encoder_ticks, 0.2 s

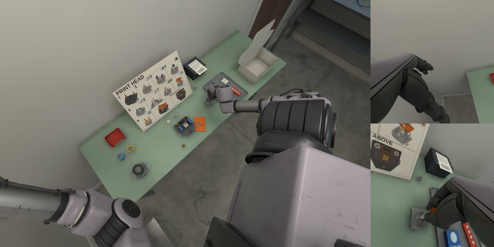R joints -38 44 91 -6 -41 90, 245 -593 922, -1 0 -100, 59 -81 0, 4, tips 16 35 124, 21 55 126, 5 53 126, -11 40 62, -27 38 56. L joints 49 -22 96 -23 -107 -2, 606 140 1349, 0 0 -100, -100 0 0, 96, tips 15 12 123, 26 -105 124, 5 -106 125, -16 -106 122, -40 -102 103. Torso joints 756. Base. Head -66 68. Camera 183 -52 1764, 15 -34 -93, -92 -40 0
1615,2545,3088,1981,1580,3067,4,16,35,124,21,55,126,5,53,126,-11,40,62,-27,38,56,2604,1795,3136,1790,830,2023,96,15,12,123,26,-105,124,5,-106,125,-16,-106,122,-40,-102,103,756,0,0,2048,1293,2821

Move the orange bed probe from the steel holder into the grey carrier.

1580,2585,3127,1994,1562,3104,0,16,43,121,21,51,125,5,47,123,-11,40,59,-27,38,54,2604,1795,3136,1789,830,2023,96,15,12,123,26,-105,124,5,-106,125,-16,-106,122,-40,-102,103,756,0,0,2048,1293,2821
